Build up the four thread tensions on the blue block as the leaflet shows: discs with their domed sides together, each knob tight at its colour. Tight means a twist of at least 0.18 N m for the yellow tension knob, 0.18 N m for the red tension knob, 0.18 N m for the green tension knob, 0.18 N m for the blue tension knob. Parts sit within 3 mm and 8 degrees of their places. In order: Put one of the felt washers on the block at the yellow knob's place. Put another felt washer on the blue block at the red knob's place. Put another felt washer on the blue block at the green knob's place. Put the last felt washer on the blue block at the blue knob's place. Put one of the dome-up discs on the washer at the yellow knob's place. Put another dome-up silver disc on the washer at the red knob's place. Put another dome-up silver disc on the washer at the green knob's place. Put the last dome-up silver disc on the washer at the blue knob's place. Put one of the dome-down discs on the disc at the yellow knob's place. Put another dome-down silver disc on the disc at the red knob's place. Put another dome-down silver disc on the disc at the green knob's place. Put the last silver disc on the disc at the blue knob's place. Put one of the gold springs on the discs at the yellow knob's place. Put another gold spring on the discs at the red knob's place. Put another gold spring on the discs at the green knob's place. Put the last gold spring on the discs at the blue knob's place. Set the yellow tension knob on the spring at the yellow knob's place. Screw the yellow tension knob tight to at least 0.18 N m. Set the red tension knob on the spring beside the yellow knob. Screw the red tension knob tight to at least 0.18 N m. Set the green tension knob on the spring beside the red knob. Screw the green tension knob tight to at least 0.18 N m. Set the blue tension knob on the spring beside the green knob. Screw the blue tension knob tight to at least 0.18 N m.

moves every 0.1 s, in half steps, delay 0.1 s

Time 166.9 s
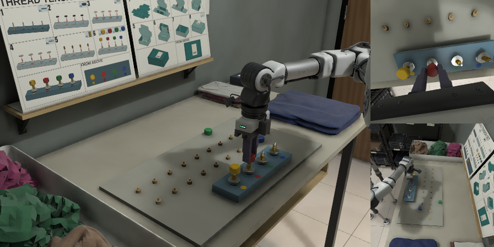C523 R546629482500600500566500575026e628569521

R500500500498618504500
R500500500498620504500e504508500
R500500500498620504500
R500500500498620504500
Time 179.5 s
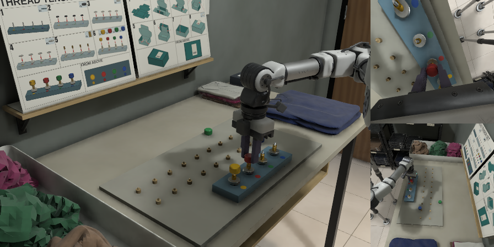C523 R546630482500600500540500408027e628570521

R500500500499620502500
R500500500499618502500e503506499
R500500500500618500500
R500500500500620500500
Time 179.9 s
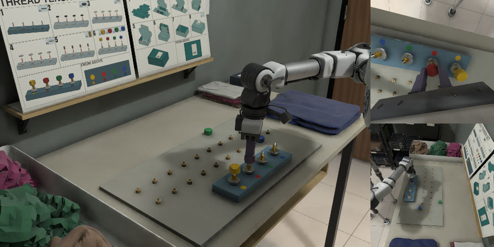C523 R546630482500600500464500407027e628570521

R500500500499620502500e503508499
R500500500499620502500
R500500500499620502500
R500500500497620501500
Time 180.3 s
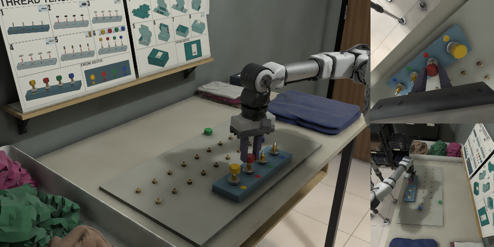C523 R546630482501600501405501470027e628571521

R500500500498620504500
R500500500499612502510
R500500500499570502509
R500500500499526502500
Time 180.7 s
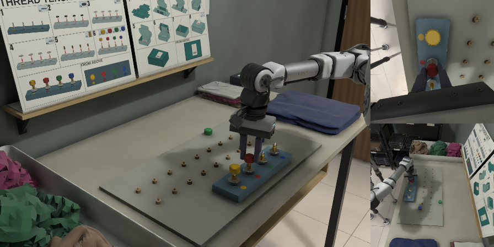C523 R546630482501600500413501549027e628571521

hold
hold
hold
R500500500500490500500
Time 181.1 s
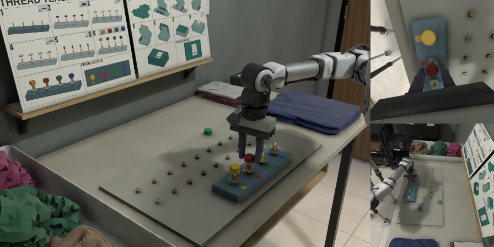C523 R546630482500600500416500554036e628571521

R500500500500450500500e498508499
R500500500503406499500
R500500500503386499500
R500500500500382500500
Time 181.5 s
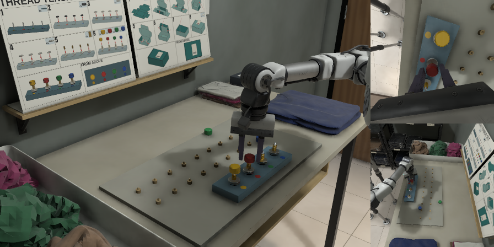C523 R546630482500600500400500498036e628571521

R500500500500380500500e503502499
R500500500501380498500
R500500500501380498500
R500500500500380500500
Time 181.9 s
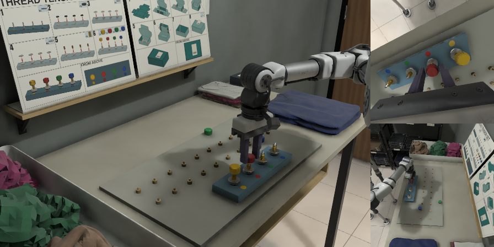C523 R546630482501600500439500421036e628570521

R500500500500380500500e502500501
R500500500502380501500
R500500500502380501500
R500500500501382498500
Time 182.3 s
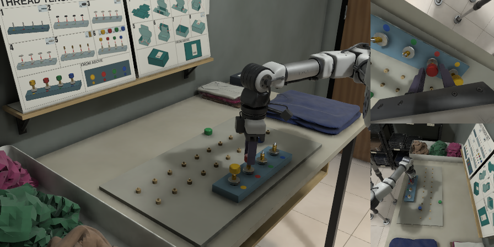C523 R546630482500600500513500401036e628570521

R500500500501382498500e499502502
R500500500500380500500
R500500500500380500500
R500500500501380498500
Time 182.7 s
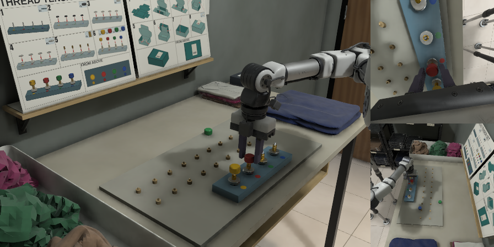C523 R546630482500600500590500457036e628570521

R500500500501380498500
R500500500500380500500e502506501
R500500500500380500500
R500500500500382500500
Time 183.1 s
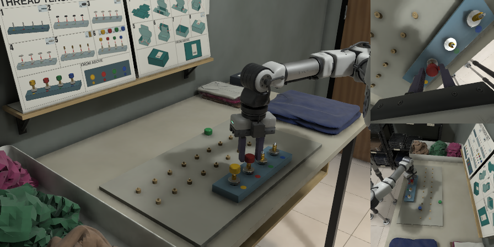C523 R546630482500600500590500544036e628570521

R500500500502382501500
R500500500502380501500
R500500500501380498500e499504502
R500500500501388498483
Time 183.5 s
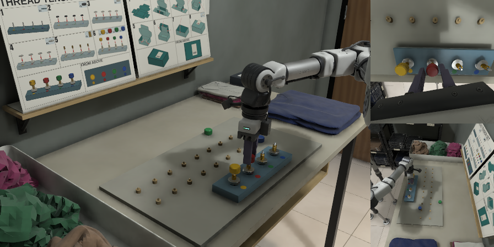C523 R546630482500600500522500597036e628569521

R500500500500430500500
R500500500500474500500
hold
hold
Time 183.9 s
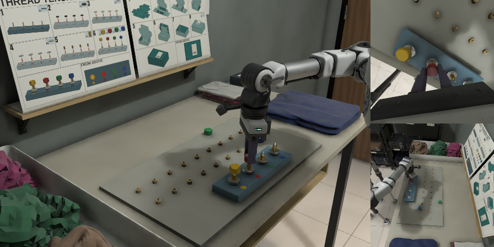C523 R546630482500600500491500600027e628569521

hold
R500500500500550500500
R500500500500600500490
R500500500500618500500
R500500500500620500500e499508502
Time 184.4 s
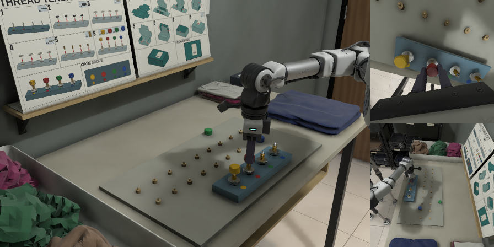C523 R546630482500600500537500593027e628569521

R500500500499620502500
R500500500499620502500
R500500500499620502500
R500500500499620502500
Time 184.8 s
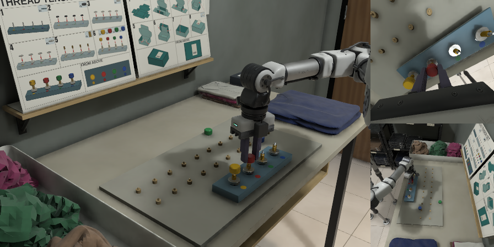C523 R546630482500600500596499529027e628569521

R500500500499620502500
R500500500499620502500e504508500
R500500500498620504500
R500500500498620504500
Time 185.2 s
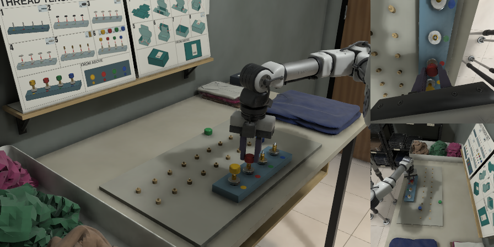C523 R546630482501600500582499443027e628570521

R500500500501618503500
R500500500500618500500e502504501
R500500500500620500500
R500500500500620500500
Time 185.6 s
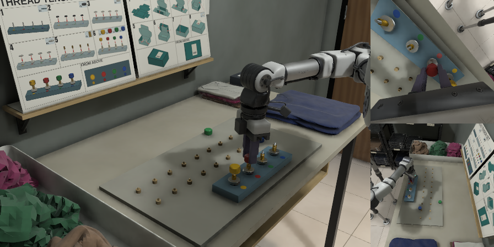C523 R546630482500600500508500400027e628570521

R500500500499620502500e501506498
R500500500499620502500
R500500500499620502500
R500500500499620502500e498504499
